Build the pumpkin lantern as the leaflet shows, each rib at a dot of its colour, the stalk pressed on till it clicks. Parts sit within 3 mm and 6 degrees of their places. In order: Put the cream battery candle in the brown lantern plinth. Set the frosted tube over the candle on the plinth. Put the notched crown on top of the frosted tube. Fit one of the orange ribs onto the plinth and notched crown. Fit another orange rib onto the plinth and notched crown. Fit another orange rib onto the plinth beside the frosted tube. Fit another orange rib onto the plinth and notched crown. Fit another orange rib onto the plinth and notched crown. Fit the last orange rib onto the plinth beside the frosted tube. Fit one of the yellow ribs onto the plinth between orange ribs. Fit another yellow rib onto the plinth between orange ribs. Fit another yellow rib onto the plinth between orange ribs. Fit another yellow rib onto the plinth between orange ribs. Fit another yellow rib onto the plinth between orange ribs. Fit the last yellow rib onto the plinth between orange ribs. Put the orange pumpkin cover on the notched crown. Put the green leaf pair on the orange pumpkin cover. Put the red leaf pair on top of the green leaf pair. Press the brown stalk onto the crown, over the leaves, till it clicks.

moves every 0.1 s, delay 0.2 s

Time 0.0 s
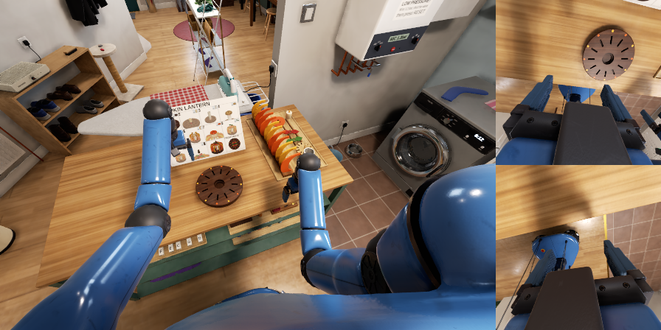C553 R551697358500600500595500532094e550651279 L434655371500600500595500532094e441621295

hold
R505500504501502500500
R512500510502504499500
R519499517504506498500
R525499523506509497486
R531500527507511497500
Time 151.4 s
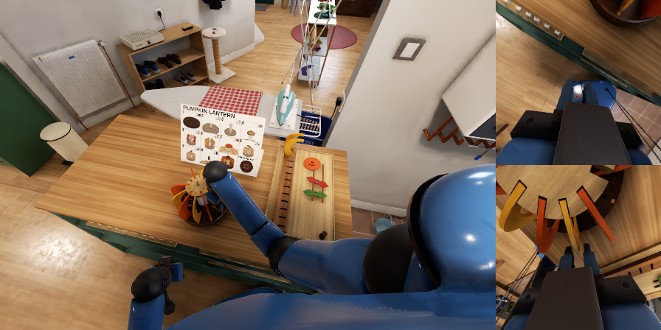C553 R477688341499600500554500584022e531648282 L438699288495593537599500515021e454644187

R547483512509501500500
R552481519511501500500
R555480524512501499500
R556479527514501499500
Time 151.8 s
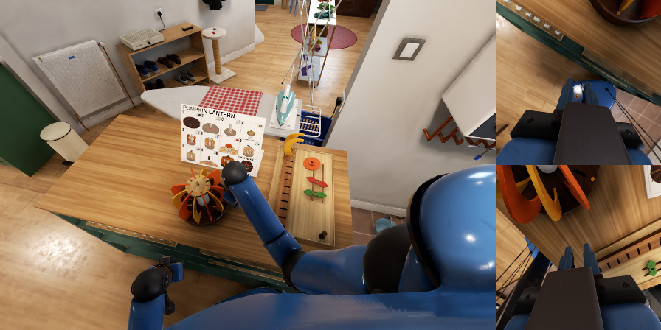C552 R496681343499599511554491583022e540651275 L438699288495593537599500515021e454644187

R557478530515501499500
R556478531515501498500
R555479532514502498500
R554480533514502499500
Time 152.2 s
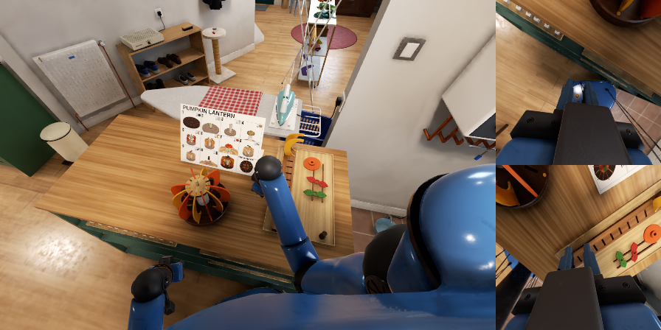C553 R521672356499595532556474579022e546652270 L438699288495593537599500515021e453644187

R550480532513501499500
R545482529512501499500
R537485525510501499500
R528488519508501499500
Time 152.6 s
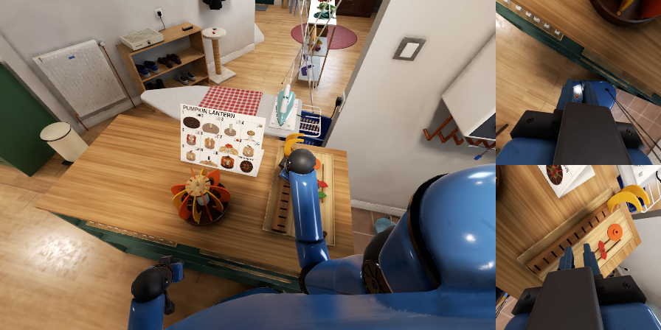C553 R543663370501587549557459571022e549652272 L438699288495593537599500515021e454644187

R516493511
R505498504502500500500
hold
hold
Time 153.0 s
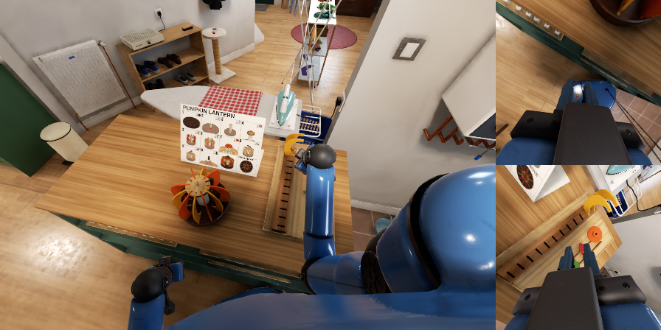C553 R553659377501582557557452567022e550652274 L438699288495593537599500515021e453644187

hold
hold
hold
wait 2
B499499503
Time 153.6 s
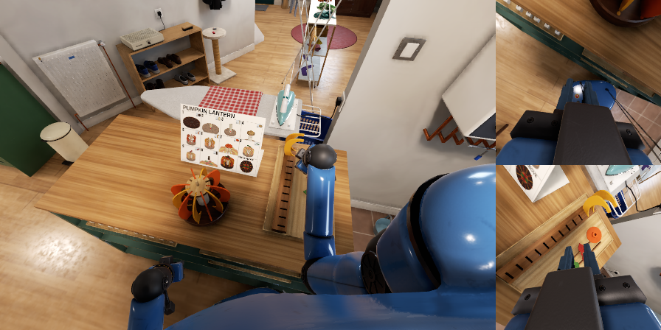C553 R553659377501582558557452567022e550652274 L438699288495593537599500515021e453644187

B495497514
R500500500 B491495530
B487493544
B484491555
B481489563
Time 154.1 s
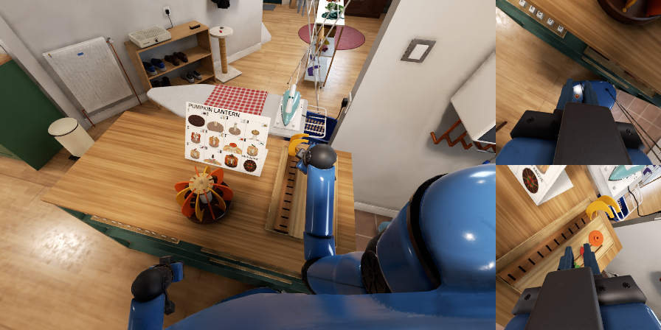C553 R553659377501582557557452567022e550652274 L438699287495593537599500515021e455644184

B480488567
B480488568
B482489565
B484490558
